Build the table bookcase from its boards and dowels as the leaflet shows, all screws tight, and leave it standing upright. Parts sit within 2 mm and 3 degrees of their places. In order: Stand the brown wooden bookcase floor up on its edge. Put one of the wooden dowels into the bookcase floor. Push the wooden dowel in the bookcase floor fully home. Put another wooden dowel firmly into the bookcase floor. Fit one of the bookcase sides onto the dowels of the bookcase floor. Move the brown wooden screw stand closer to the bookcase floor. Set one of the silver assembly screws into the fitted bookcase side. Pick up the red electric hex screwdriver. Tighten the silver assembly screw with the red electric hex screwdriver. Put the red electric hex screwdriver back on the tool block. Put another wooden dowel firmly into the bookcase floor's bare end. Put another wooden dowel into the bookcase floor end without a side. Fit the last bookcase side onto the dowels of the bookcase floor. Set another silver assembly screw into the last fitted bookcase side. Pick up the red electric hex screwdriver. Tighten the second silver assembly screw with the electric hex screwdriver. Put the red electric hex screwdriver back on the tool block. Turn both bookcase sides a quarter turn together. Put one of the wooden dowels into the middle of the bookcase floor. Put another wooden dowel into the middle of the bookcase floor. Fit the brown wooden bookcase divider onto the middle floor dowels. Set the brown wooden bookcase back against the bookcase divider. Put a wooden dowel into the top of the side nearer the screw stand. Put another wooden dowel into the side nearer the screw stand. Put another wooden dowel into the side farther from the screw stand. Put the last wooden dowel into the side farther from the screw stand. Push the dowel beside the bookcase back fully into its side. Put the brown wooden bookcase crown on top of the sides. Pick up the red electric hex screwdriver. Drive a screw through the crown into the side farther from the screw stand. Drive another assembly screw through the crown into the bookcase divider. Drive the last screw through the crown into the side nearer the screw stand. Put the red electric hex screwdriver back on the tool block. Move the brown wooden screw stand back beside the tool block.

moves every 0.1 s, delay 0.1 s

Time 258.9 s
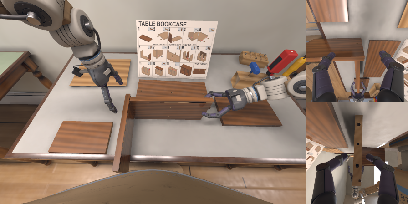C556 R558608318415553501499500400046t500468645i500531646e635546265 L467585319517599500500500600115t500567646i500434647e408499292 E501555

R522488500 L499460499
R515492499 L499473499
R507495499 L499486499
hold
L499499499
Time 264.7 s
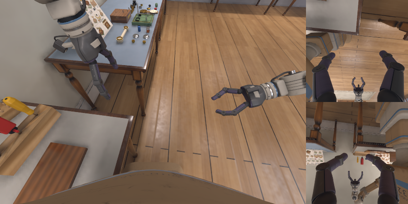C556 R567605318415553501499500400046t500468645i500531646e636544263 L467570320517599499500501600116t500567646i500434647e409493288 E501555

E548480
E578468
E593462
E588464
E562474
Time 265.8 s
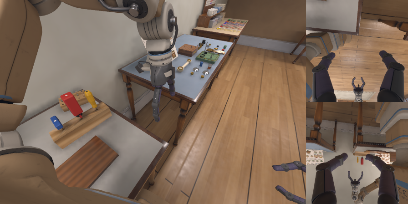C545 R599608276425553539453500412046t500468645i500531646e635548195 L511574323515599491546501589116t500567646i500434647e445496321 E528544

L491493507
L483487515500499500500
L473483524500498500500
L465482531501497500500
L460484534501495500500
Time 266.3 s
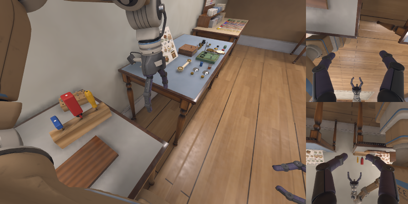C545 R599608276425553539453500412046t500468645i500531646e635548195 L501567333515599492543500590116t500567646i500434647e436495320 E528544

L458489533501495500500
L457492532502494500500
L455494531502493501500e480499495
L453497531502493501500e481500495
L454499530502493501500
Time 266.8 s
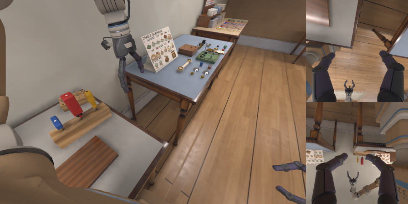C545 R599608276425553539453500412046t500468645i500531646e635548195 L478564350517599496533499594116t500567646i500434647e423495318 E528544

L453501530503492501500
L453502529503492501500
L453504528502491500500
L453506527502491500500
L451508526503490501500
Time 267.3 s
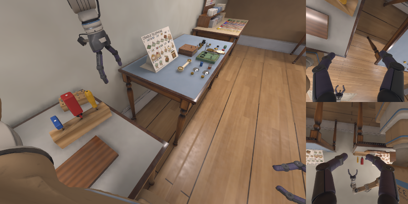C545 R599608276425553539453500412046t500468645i500531646e635548195 L453566366518598501518496598116t500567646i500434647e414499317 E528544

L452509525503490501500
L451510524503489501500
L451512523503489501500
L452514521503489501500
L452516520504488501500
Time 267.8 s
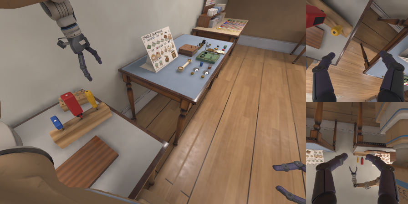C545 R599608276425553539453500412046t500468645i500531646e636548195 L428572379517598509499492600116t500567646i500434647e408505319 E528544

L452518518504487501500
L451519516503486501500
L452521515503486501500
L454523513504486501500
L454525511504485501500
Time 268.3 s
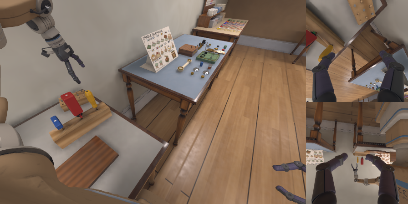C545 R599608276425553539453500412046t500468645i500531646e636548195 L403584388513598517475487596116t500567646i500434647e404516322 E528544

L453527509504484500500
L456528506504484500500e490526504
L457531503505483501500e487528500
L462530501504484501500e490525500
L467529499504486500500e492524498
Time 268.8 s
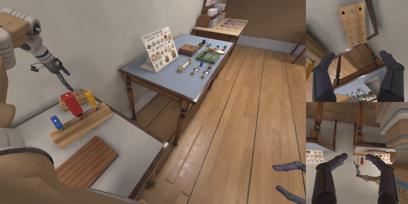C545 R599608276425553539453500412046t500468645i500531646e636548195 L379600391507596526448481583116t500567646i500434647e400529323 E528544

L481526500503491500500e495520499
L490525499e498518501
L497519499
L500513499
L501506499
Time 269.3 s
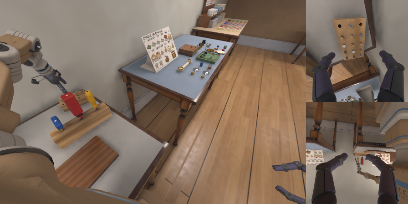C545 R599608276425553539453500412046t500468645i500531646e636548195 L374613391505596529442479578116t500567646i500434647e398537323 E528544

hold
hold
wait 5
L501498498
L503498498
hold
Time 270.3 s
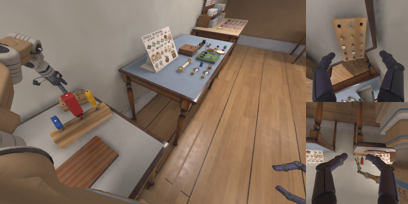C545 R599608276425553539453500412046t500468645i500531646e636548195 L374613391505596529442479578116t500567646i500434647e397537323 E528544

hold
hold
L501507497
L501517497
L501523497
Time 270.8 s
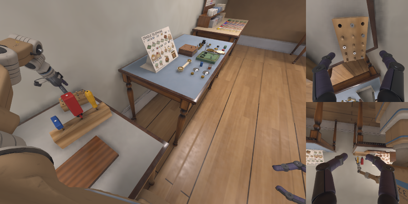C545 R599608276425553539453500412046t500468645i500531646e636548195 L374617391505596529442479578116t500567646i500434647e396539322 E528544

L501523498
L500522498
L500519498
L501515498500500500500
L501511499
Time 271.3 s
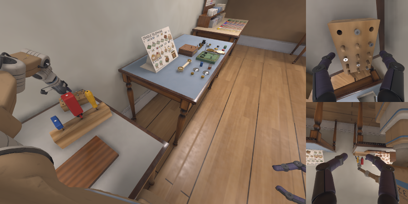C545 R599608276425553539453500412046t500468645i500531646e636548195 L375629391505596528442480579116t500567646i500434647e396546322 E528544

L500508499
L500505498
L500502498
hold
hold
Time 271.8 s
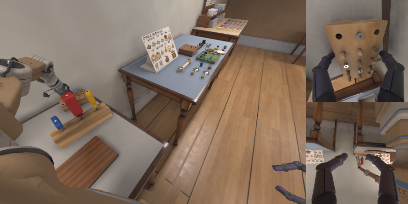C545 R599608276425553539453500412046t500468645i500531646e636548195 L375632391505596528442480579116t500567646i500434647e397548323 E528544

Lt500493500i500505500
hold
Li500505500
Li500505500
Li500505500
Lt500499500i500505500
Lt500497500i500505500
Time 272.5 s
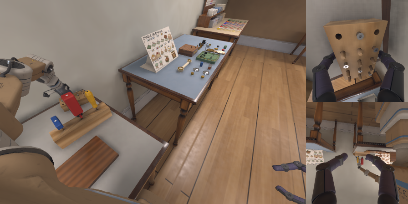C545 R599608276425553539453500412046t500468645i500531646e636548195 L375632391505596528442480579100t500559646i500443647e397548323 E528544

Lt500496500i500505500
Li500505500
Lt500497500i500505500
Lt500497500i500501500
Lt500496500
Lt500493501i500514501
Lt500474499i500542494
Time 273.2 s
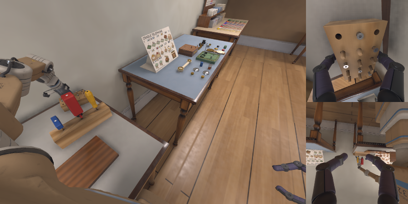C545 R599608276425553539453500412046t500468645i500531646e636548195 L374632391505596528442480579090t500554646i500448646e397548323 E528544

Lt500457493i500563480
Lt500452489i500567474
Lt500452488i500568472
Lt500454489
hold
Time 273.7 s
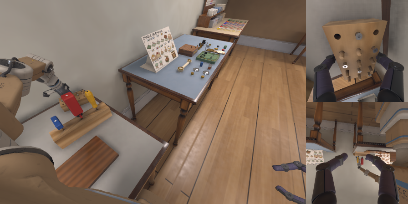C545 R599608276425553539453500412046t500468645i500531646e636548195 L374632391505596528442480579085t500550646i500449647e398548323 E528544

Li500568473
hold
hold
L501497499
L501496499
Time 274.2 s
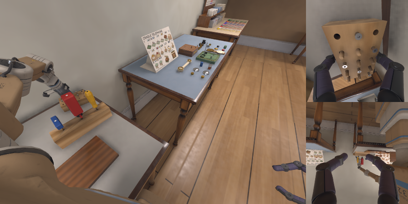C545 R599608276425553539453500412046t500468645i500531646e636548195 L375632391505596528441480579085t500550645i500449647e398548323 E528544

L501494499
L501492499
L500492499
L500492498
L501492498
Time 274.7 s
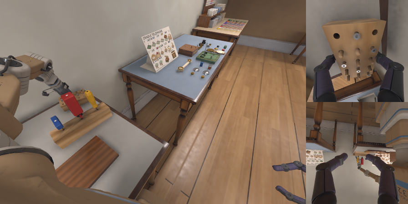C545 R599608276425553539453500412046t500468645i500531646e636548195 L375630391505596528442480579084t500549645i500449647e397546322 E528544

L501493498
L501493498
hold
hold
hold
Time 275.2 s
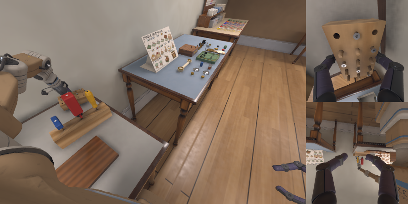C545 R599608276425553539453500412046t500468645i500531646e636548195 L375629391505596528442480579084t500549645i500449647e396545322 E528544

hold
L501492498
L501486498
L501480498
L502475498
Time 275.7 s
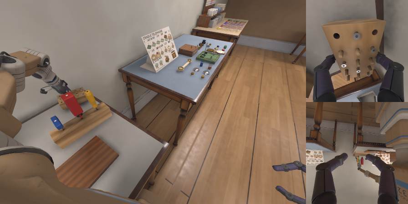C545 R599608276425553539453500412046t500468645i500531646e636548195 L375625391505596529442479579084t500549645i500449647e396543322 E528544

L504470498500499500500
L508465498500498501500
L512460498500496501500
L516455498499495500500
L519454497499495500500
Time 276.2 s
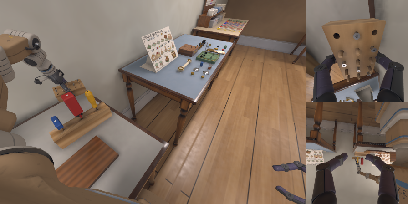C545 R599608276425553539453500412046t500468645i500531646e636548195 L379607391502596528438479575084t500549645i500449647e394534320 E528544

L523454497499495501500
L528459493499494501500
L535463490500494501500
L538467488500495501500
L539469487499495500500
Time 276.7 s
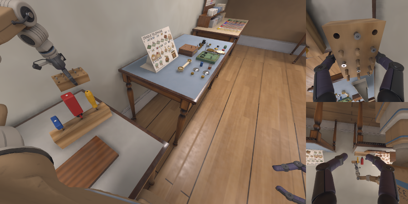C545 R599608276425553539453500412046t500468645i500531646e636548195 L394587388498596528431478569084t500549645i500449647e393523316 E528544

L540471485499495500500
L540475483499495500500
L541482478499496499500
L541490473499497499500
L539495471499498499500
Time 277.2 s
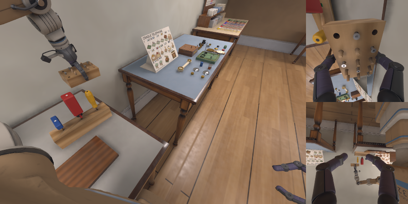C545 R599608276425553539453499412046t500468645i500531646e636548195 L415577379495596527425478563084t500549645i500449647e394512313 E528544

L540497470499498499500
L540498470499498499500
L541498470499498499500
L541497470499498499500e516485503
L540498470499498499500e519485504
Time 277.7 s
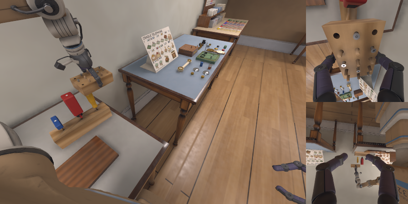C545 R599608276425553539453500412046t500468645i500531646e636548195 L436577364494596527423478560084t500549645i500449647e398506313 E528544

L540501469499498499500e521487506
L538505469499498498500e522489507
L536512470e523492509
L535517469498499498500e526494511
L534520468498499498500e529496512
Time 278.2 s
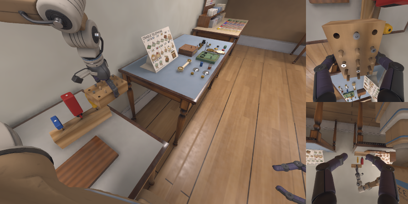C545 R599608276425553539453500412046t500468645i500531646e636548195 L455582349494596527420480557084t500549645i500449647e410500317 E528544

L532519469499499498500e532498512
L532520469499499498500e536497511
L532520469499499498500
L533520469499499498500
L531521470
